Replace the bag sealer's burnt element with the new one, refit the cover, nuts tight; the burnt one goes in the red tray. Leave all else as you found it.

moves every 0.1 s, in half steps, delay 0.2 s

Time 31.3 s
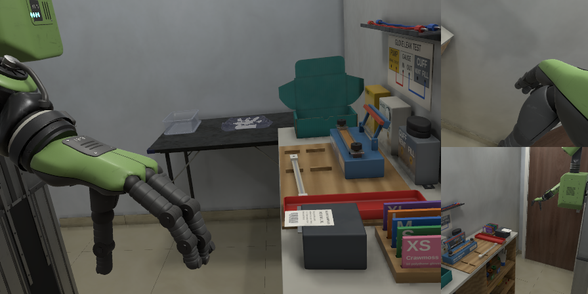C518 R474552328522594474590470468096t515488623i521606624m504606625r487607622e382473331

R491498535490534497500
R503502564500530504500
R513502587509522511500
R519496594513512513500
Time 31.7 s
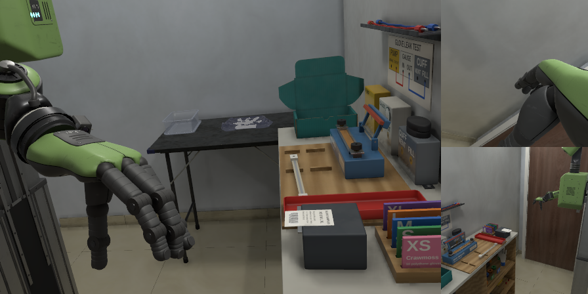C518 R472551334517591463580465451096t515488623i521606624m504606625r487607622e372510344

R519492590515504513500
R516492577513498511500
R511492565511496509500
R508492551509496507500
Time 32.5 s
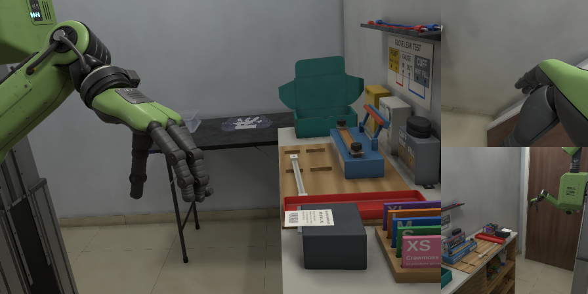C518 R477549360505597477582483445096t515488623i521606624m504606625r487607622e390540370

hold
B500500501
B500500504
B500500510
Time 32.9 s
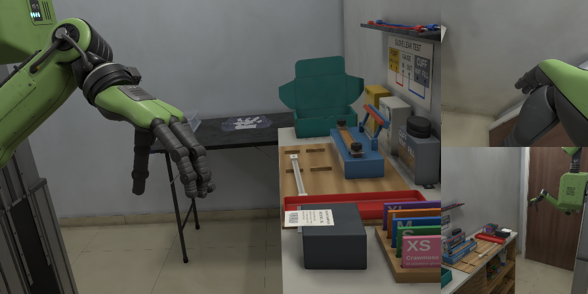C518 R477549360505597477582483446096t515488623i521606624m504606625r487607622e390540370

B500500517
B500500524
R502500502 B500500529
B500500535
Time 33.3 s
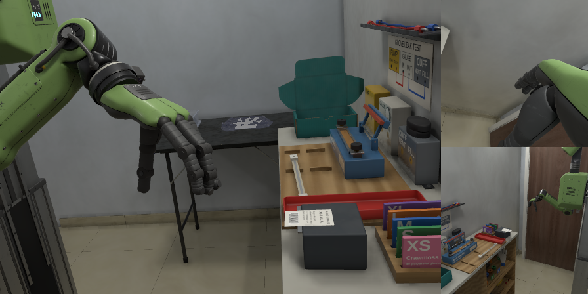C518 R481549365506597477584483449096t515488623i521606624m504606625r487607622e394540371

B500500541
R502500502500500500500 B500500546
B500500551
B500500557
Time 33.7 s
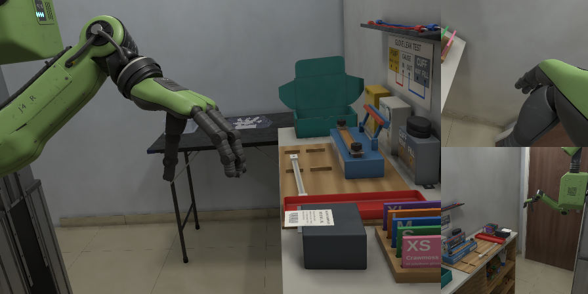C518 R490549375508597478589483457096t515488623i521606624m504606625r487607622e404540373

B500500562
B500500566
B500500570
B500500574
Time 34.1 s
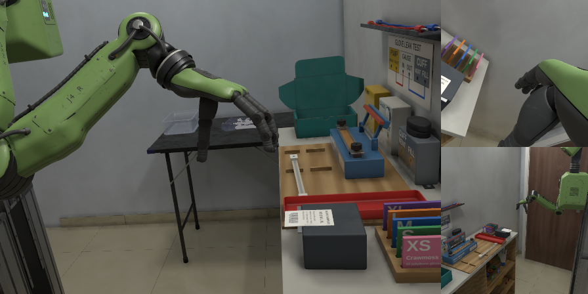C518 R503549395512597480595483472096t515488623i521606624m504606625r487607622e419540379

B500500577
B500500581
B500500584
R500498503 B500500586
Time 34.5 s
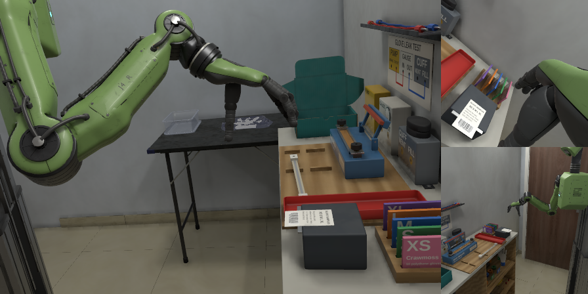C518 R514549423516597483598483493096t515488623i521606624m504606625r487607622e436540390

B500500588
B500500589
B500500590
B500500591
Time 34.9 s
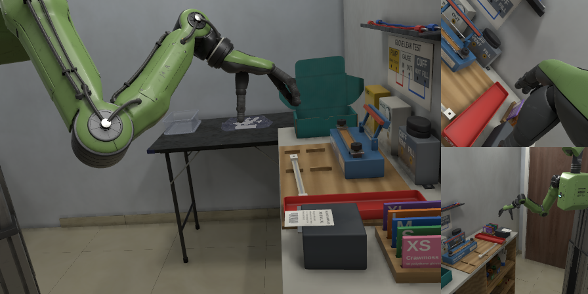C518 R519549458519597487597483517096t515488623i521606624m504606625r487607622e451540407

B500500592
B500500592
B500500591
B500500590
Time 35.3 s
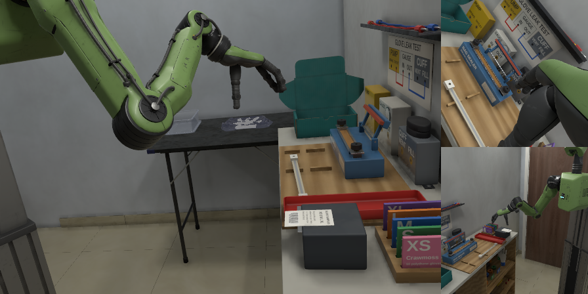C518 R515549494522597492589483542096t515488623i521606624m504606625r487607622e463540428

B500500588
B500500586
B500500584
B500500581
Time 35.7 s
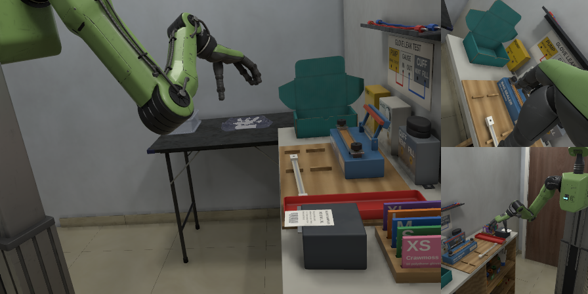C518 R500549531523597499574483565096t515488623i521606624m504606625r487607622e468540450

B500500578
B500500574
B500500570
B500500566
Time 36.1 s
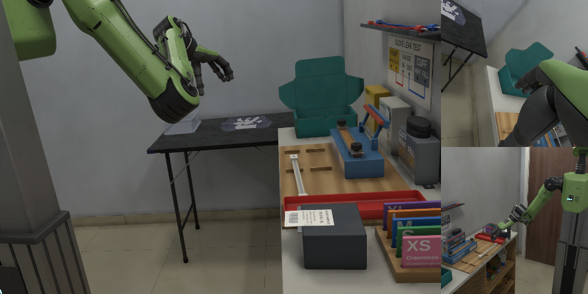C518 R484549554523597504560483579096t515488623i521606624m504606625r487607622e468540471

R500500498 B500500561
B500500557
B500500552
B500500546
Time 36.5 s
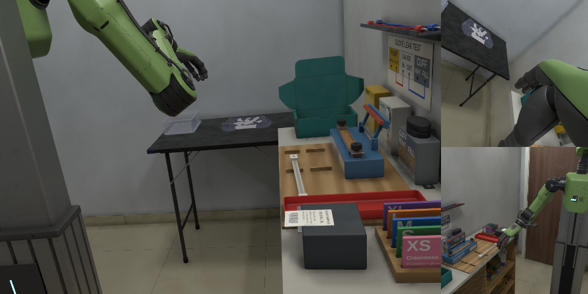C518 R465549572522597508544483588096t515488623i521606624m504606625r487607622e465540486

B500500540
B500500535
B500500529
B500500523
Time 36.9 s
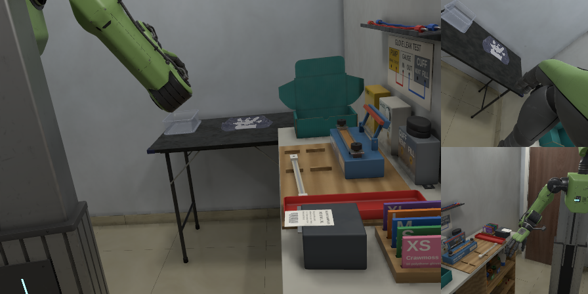C518 R448548583521597511531483593096t515488623i521606624m504606625r487607622e462540497

R501500498 B500500517
B500500511
hold
B502500497
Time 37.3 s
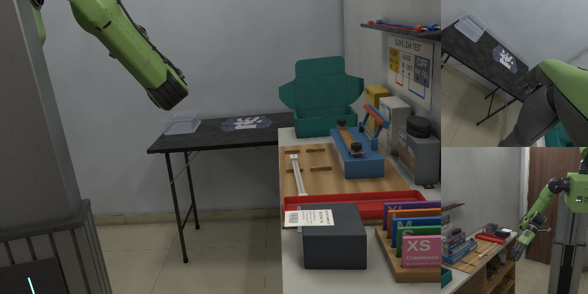C518 R442549586520597512526483595096t515488623i521606624m504606625r487607622e460540501

B506500489
B511500479
R501502503 B515500471
B519499463
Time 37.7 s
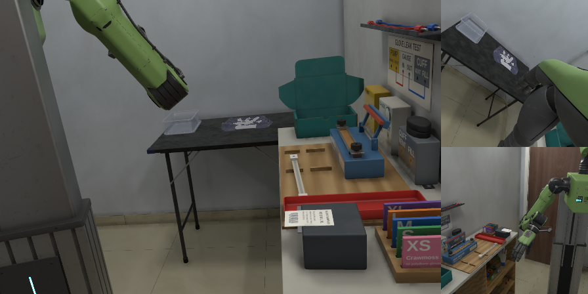C518 R444548586520597512528483594096t515488623i521606624m504606625r487607622e460540501

R502502501 B523499456
B527499450
B531498444
B534498437
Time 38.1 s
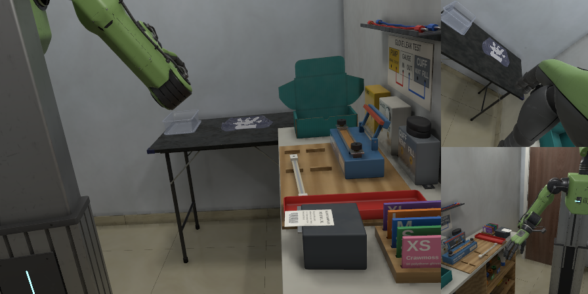C518 R456549587522597509538483591096t515488623i521606624m504606625r487607622e464540499

R502500500500502500500 B537498431
B540497427
B542497422
B544497419
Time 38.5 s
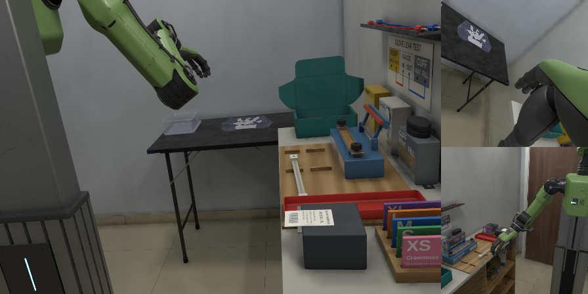C518 R477549584523597505555483582096t515488623i521606624m504606625r487607622e469539497

B546496417
B547496413
B547496413
B548496413
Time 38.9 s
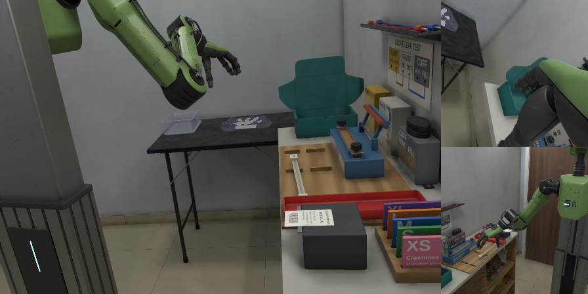C518 R505549574523597499575483564096t515488623i521606624m504606625r487607622e474539493

B548496412
B547496413
B546496415
B545496418
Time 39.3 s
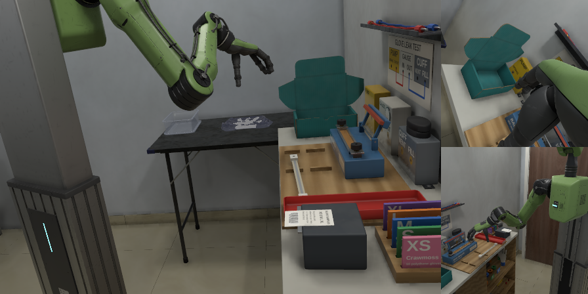C518 R526549561523597494587483547096t515488623i521606624m504606625r487607622e478539487

B543496422
B540497426
B538497431
B535497436
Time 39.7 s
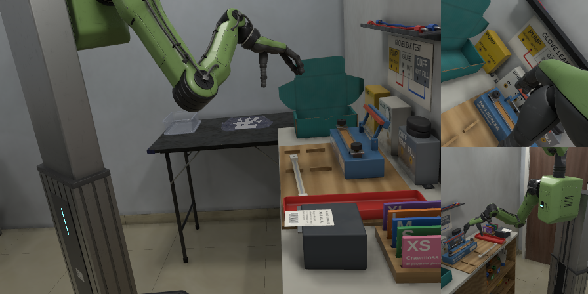C518 R546549539520597488596483522096t515488623i521606624m504606625r487607622e480539481

B532497441
R500500500 B528498449
B525498456
B521498463
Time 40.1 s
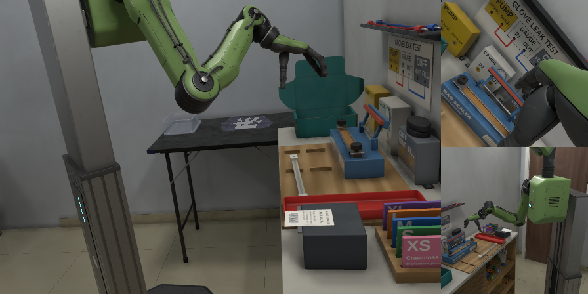C518 R555549523518597485598483507096t515488623i521606624m504606625r487607622e481539477

B517499470
B512499478
R499498502 B508499485
R498498503500498500500
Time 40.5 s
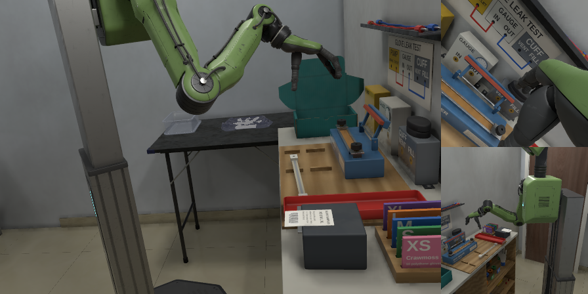C518 R560549513516597483598483497096t515488623i521606624m504606625r487607622e482539475

hold
hold
hold
hold
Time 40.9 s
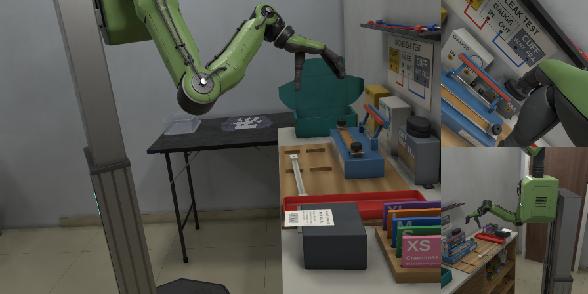C518 R561549512516597483598483496096t515488623i521606624m504606625r487607622e482540475

hold
hold
R500500500
hold
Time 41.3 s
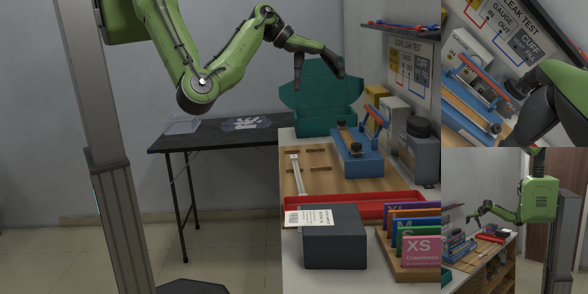C518 R561549512516597483598483496096t515488623i521606624m504606625r487607622e481540475

hold
B500500500 E494501
E474503
E442506
E407509
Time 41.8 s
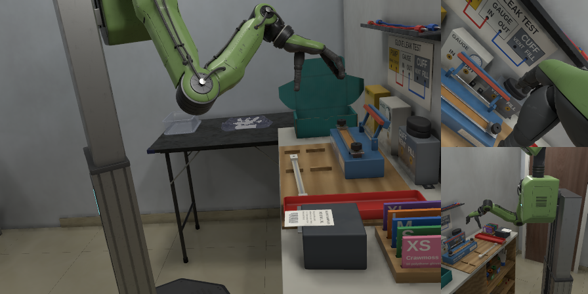C518 R561549512516597483598483496096t515488623i521606624m504606625r487607622e481540475

E378512
E361513
E358514
E371512
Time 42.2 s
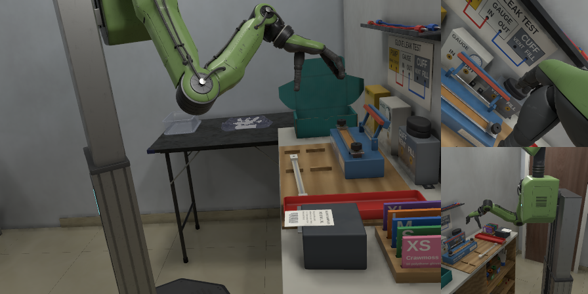C518 R561549512516597483598483496096t515488623i521606624m504606625r487607622e481540475

E397510
E433506
hold
hold
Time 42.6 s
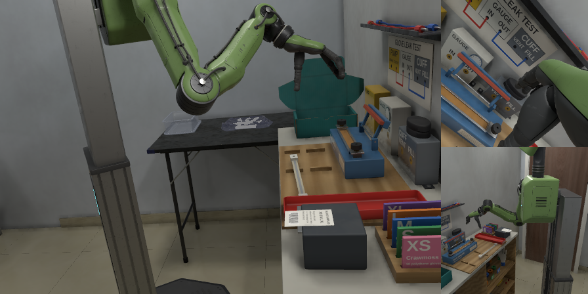C518 R561549512516597483598483496096t515488623i521606624m504606625r487607622e481540475

hold
hold
hold
hold
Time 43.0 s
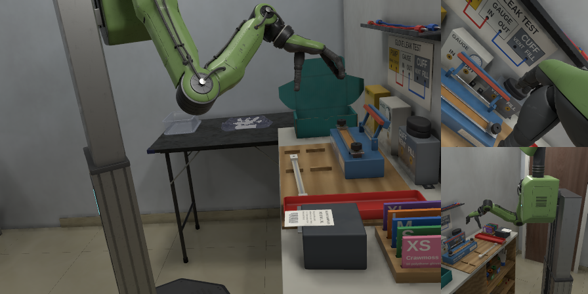C518 R561549512516597483598483496096t515488623i521606624m504606625r487607622e481540475

hold
Ri499500500m500496500
Ri498500500m500476497r500484501
Ri496500500m501449480r500456492
Ri495500500m502445456r502438465
Rm502466457r503453448
Rm501488474r502479458
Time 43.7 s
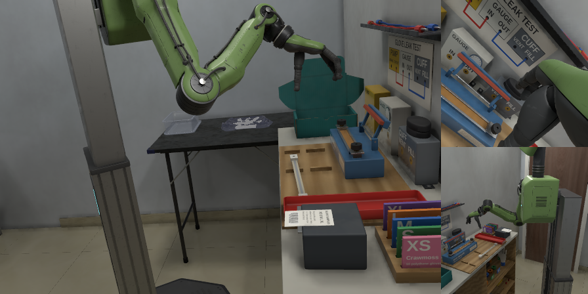C518 R561549512516597483598483496083t515488623i518605624m505566614r487574619e481540475

Rm501497492
Rm500499495r500499493
Rt500502501i500498501r500500496
R501504508503498501500t500510501i500489501
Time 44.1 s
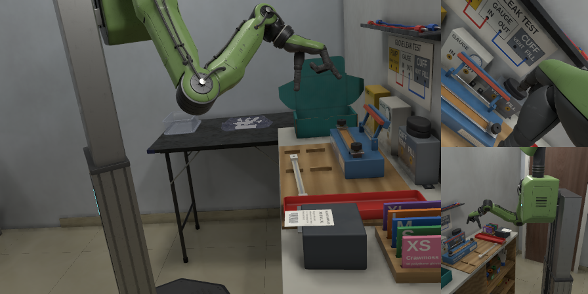C518 R561549512516597483598483496071t515488623i515604624m506543578r490540570e481540475

R503512518504498500500t500512501i500488501m500500499
R506522534509496501500t500513501i500488500
R511530545513494501500i500490500
R512538562518492502500i500496500
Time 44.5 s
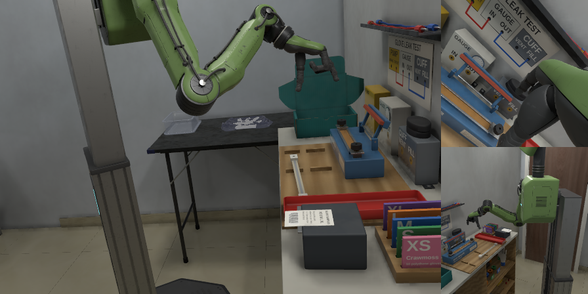C518 R561550514516598486599483497056t515497624i515592626m506544575r490540567e481542478

R514544576520490503500t500503498i500496500
R517548585518488504500t500508499i500496500
R524550587517486504500t500509500i500489499m500500499r500501499
R535550583511486507500t500501500i500499500m500500499
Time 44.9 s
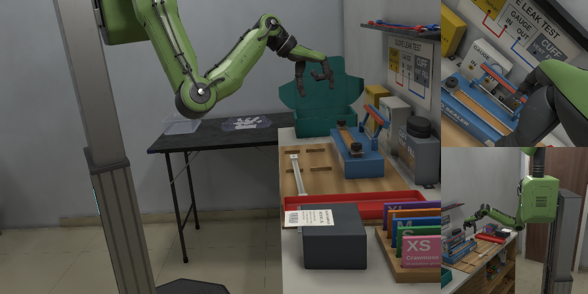C518 R564558527514599499599486501044t515505625i515585626m506543575r490540567e478547492

R543550576504486509500t500506500i500495500
R550542565498484511500t500501500i500504500m500500501
R549536556493484511500
R543526546493486509500
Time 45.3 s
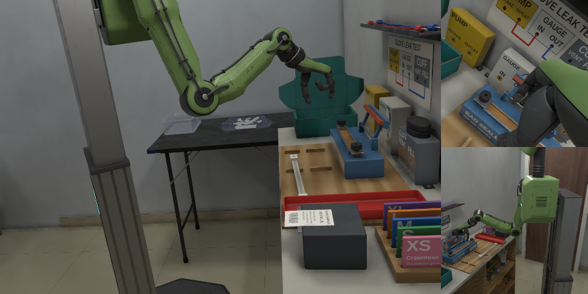C518 R571569544508600505599491510034t515512625i515579626m506544574r490541566e483549508

R533520537495488508500
R522512526496490506500
R513506517497492503500
R505502509
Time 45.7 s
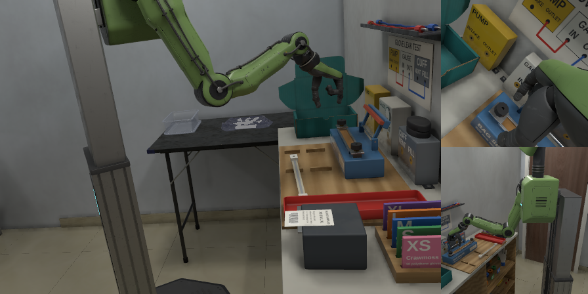C518 R579574553501600501598499520036t515512625i515582625m506544575r490541566e491546517

hold
R500500500
hold
R500502500
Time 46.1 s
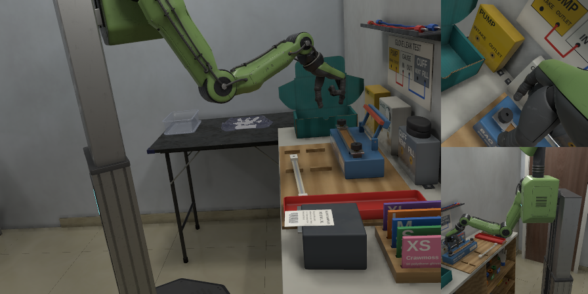C518 R580575554500600500597500522036t515512625i515582625m506544575r490541566e492545518

R509516496500502500500
R521536492
R528552489500504500500
R529560491
R519554495
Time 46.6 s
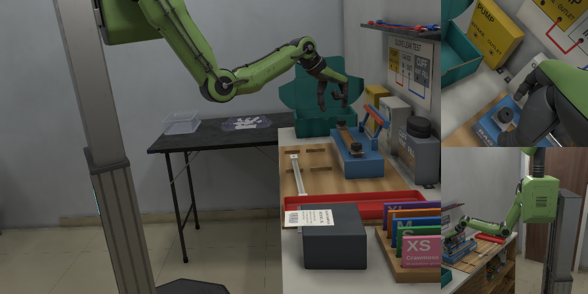C518 R584581553500600500598500521036t515512625i515582625m506544575r490541566e494544518

R507542497
R501526497
hold
R500500500
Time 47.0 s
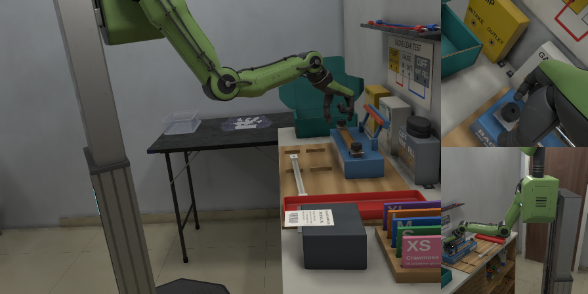C518 R586590552500600500598500520036t515512625i515582625m506544575r490541566e495544518

hold
hold
hold
R482500509500496500500
R465502515500492500500
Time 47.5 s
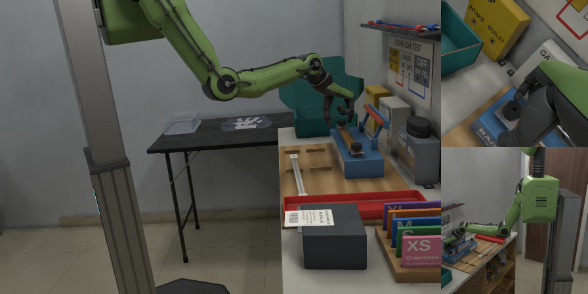C518 R586590552500600500598500520036t515512625i515582625m506544575r490541566e495544518

R459502515500492500500
R464500507
R466500496i500496500
R469500486
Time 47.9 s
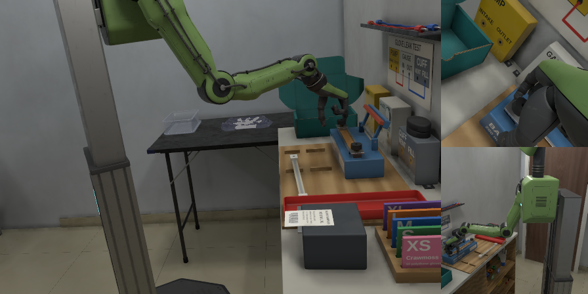C518 R580590555500600500597500525037t515512625i515586625m506544575r490541566e489547518

R478500474500504500500i499493500
R488500468500508500500i498494500
R502500465500510500500i497496500
R516502468501510502500
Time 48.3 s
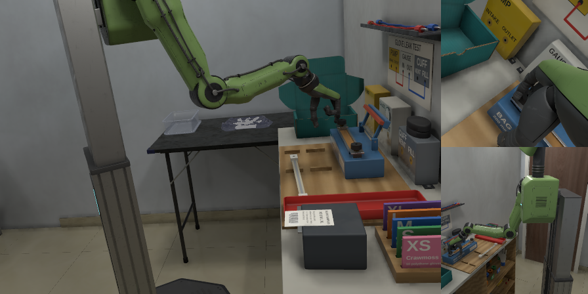C518 R575590552501600500597499524035t515512625i517580625m506544575r490541566e484548515

R528502479501508502500i499502500
R533500492500506500500i499504500
R536500504i499507500
R533500515500500500500i500509500
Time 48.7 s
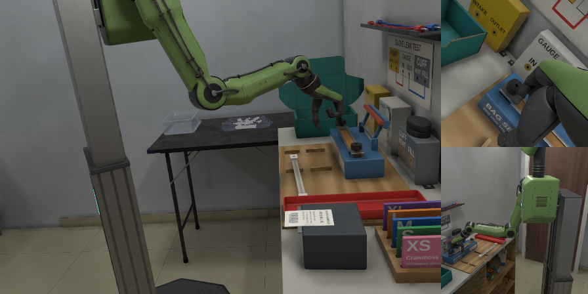C518 R578590547500600500599500517032t515512625i514574625m506543575r490541566e487547513

R526500524500496500500i500509500
R515498533500492500500i501507500
R498496535500490500500
R484498532500490500500i502500501
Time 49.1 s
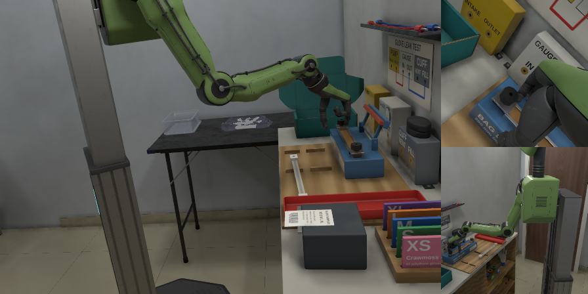C518 R584590550500600500598500519037t515512625i513585625m506544575r490541566e492545516

R475500518500492500500
R470500505500494500500i501497500
R470500494500498500500i500495500
R472500487500502500500i500493500
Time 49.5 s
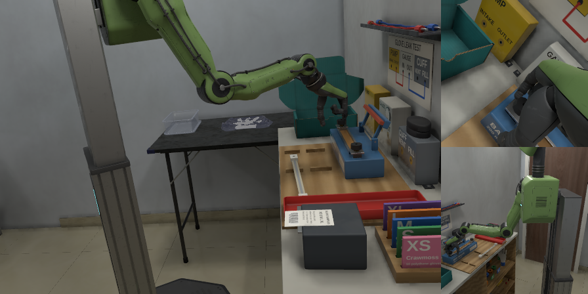C518 R580590555500600500597500524039t515512625i515588626m506544575r490541566e489547518

R476500477500506500500i499493500
R486500469500508500500i498493500
R502500465500510500500i498495499
R518500468500510500500i498499499
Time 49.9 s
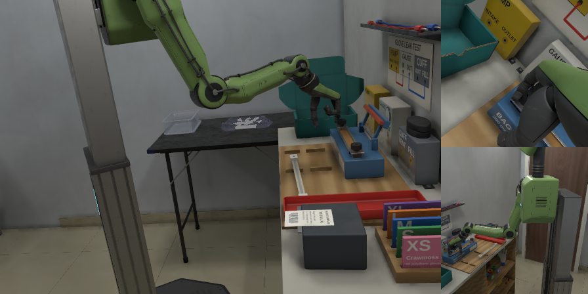C518 R575590553500600500597500523035t515512625i517581626m506544575r490541566e484548515

R528502479500508500500
R533500492500506500500i499504500
R534500504i499507501
R533500515500500500500i499510501
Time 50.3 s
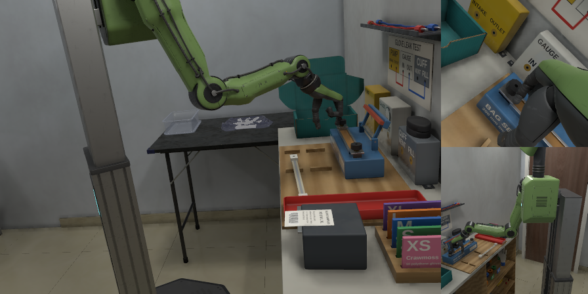C518 R578590547500600500598499518031t515512625i515574624m506543575r490541566e487547513

R527500526500494500500i500510501
R515500533500492500500i501508500
R498498535500490500500
R483498530500490500500i502500500
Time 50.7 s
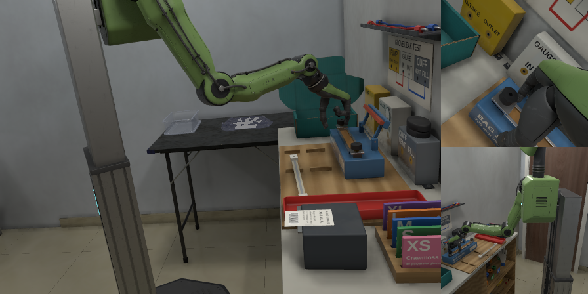C518 R583590549500600500598500519037t515512625i513584625m506543575r490541566e492545516

R475498518500492500500i501497500
R470500505i501496500
R470500494i500495500
R470500488i500493500
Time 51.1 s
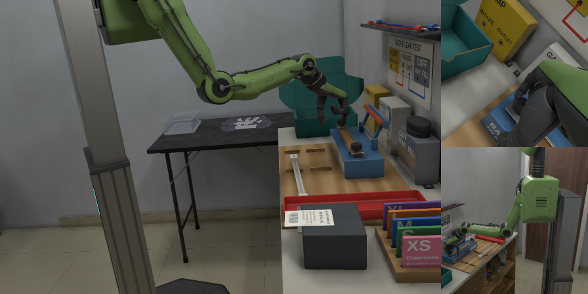C518 R580590555500600500597500524038t515512625i515587625m506544575r490541566e489547518

R476502477498504501500i499492500
R486500469500508500500i498492500
R502500465500510500500
R518500468500510500500
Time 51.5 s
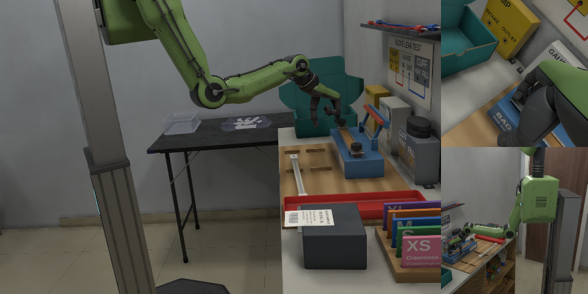C518 R575590553500600500597500524035t515512625i517581625m506544575r490541566e485548515

R528502479501508502500i499501500
R533500492500506500500i499504500
R534500504i499506500
R533500515500500500500i500509501
